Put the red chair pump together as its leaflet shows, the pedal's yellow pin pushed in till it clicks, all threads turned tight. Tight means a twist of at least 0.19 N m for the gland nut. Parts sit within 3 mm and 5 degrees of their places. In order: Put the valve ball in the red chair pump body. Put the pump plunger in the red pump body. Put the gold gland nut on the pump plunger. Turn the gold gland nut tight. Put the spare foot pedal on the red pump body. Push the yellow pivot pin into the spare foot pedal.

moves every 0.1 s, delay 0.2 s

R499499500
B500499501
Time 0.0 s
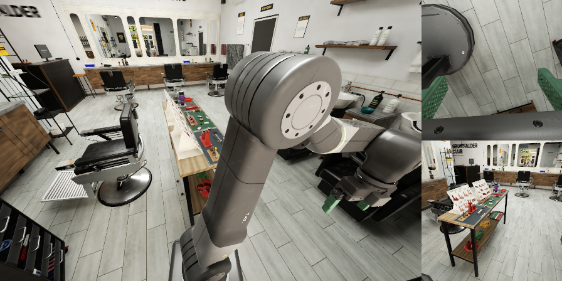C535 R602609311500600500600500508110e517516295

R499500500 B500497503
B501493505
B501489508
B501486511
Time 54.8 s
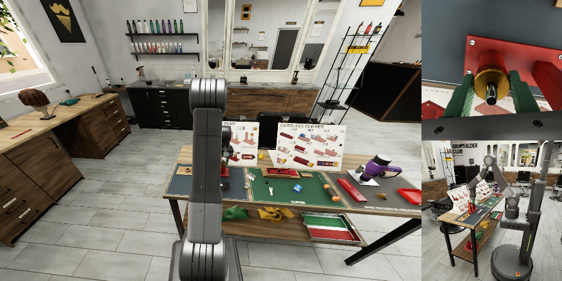C535 R516658409500600500401500483042e496532347

R500500499500500500500
R500499499500498500500
R500499499500486500500
R500499499500473500500
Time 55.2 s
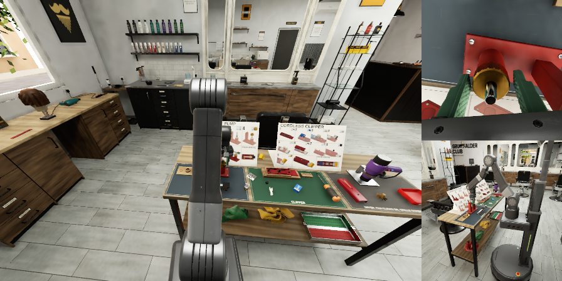C535 R516658409500600501402500482051e496533347

R500500499500461500500
R500500499500452500500
R500499499500448500500
R500499499500447500500
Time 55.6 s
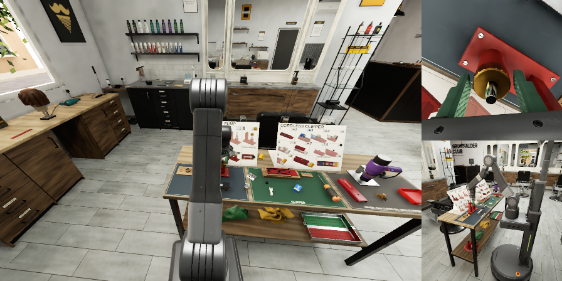C535 R516658409500600500426500432051e496533347

R500499499501448499500
R500499499501448499500
R499499499500448500500
R500500499499448500500
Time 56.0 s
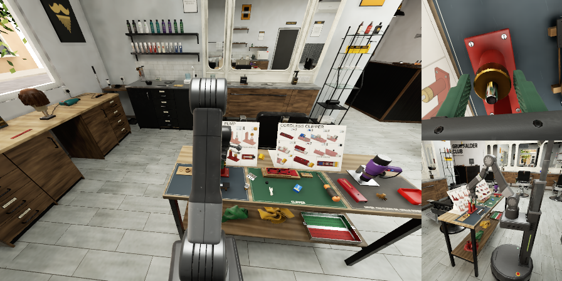C535 R516658409500600501498501400051e496532347

R500500499500447500500
R500499499500447500500
R500499499500448499500
R500499499500448499500
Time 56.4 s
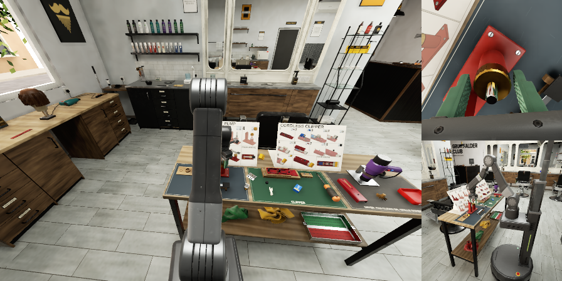C535 R516658409500600501571501429051e496533347

R499499499500448500500
R499499499500448500500
R500500499500447500500
R500500499500447500500
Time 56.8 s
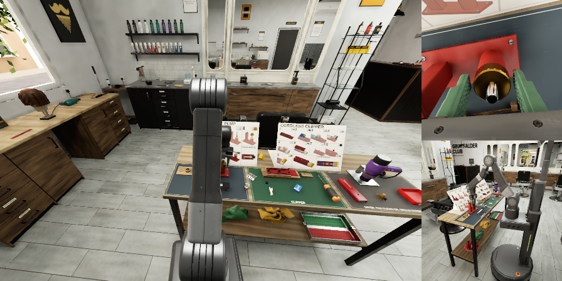C535 R516658409500600501600500501051e496532347

R500499499500448499500
R500499499500448499500
R499499499500448500500
R500499499500448500500
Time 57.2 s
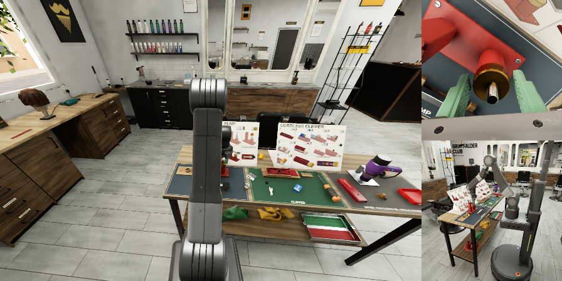C535 R516658409500600500568500573051e496533347

R500499499500447500500
R500500499500449500500
R500500500501457500500
R500499500501467500500
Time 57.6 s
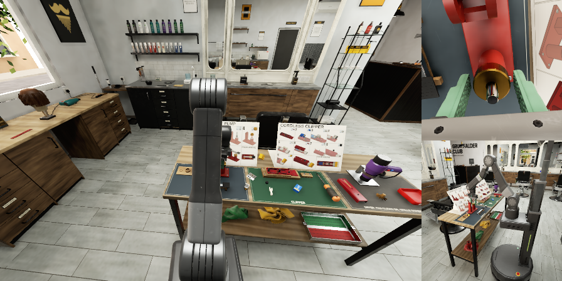C535 R516658409500600500495500600051e496533347

R500499499500481500500
hold
hold
R499499499500500500477
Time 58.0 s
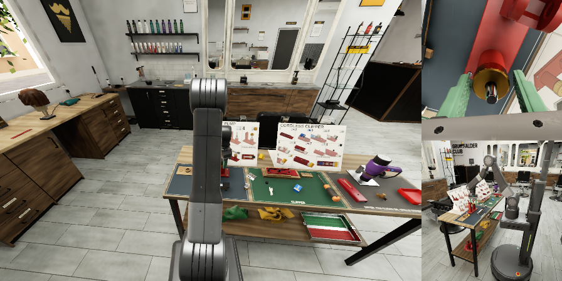C535 R516658409500600500464500593051e496533347

hold
hold
hold
hold
hold
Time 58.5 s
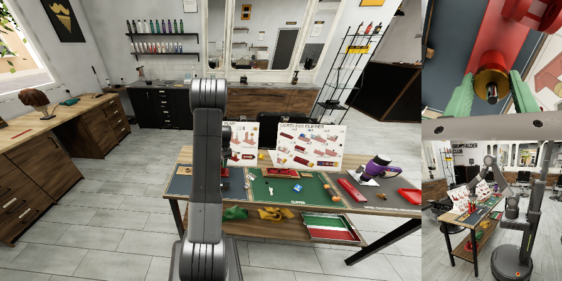C535 R516658409500600500464500593042e496533348

R500499500501503500500
R500499500501513500500
R500500500501526500500
R500500500501538500500
R500500500501546500500
